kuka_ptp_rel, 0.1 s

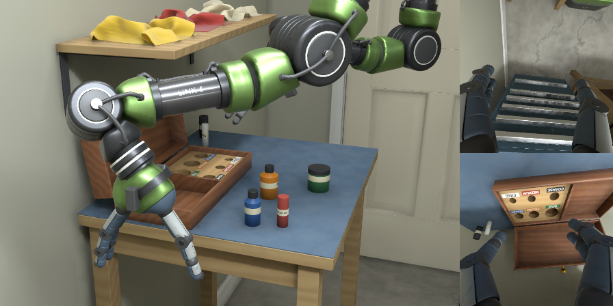R joints -41 0 103 -51 -105 -48, 493 -39 190, 55 0 -83, 3 100 2, 100, tips 0 -59 145, 12 58 146, -12 58 146. L joints 41 32 54 -28 -115 -46, 442 593 125, 0 0 -100, -100 0 0, 126, tips 0 75 145, 12 -74 147, -12 -74 147. Torso joints 789. Base. Camera 92 1270 559, 30 -90 -33, -95 -31 0

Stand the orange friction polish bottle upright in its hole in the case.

R: PTP_REL {A1 1.07, A2 0.33, A3 -0.11, A4 1.28, A5 -1.39, A6 -2.54}
R: GRIP(100.0)
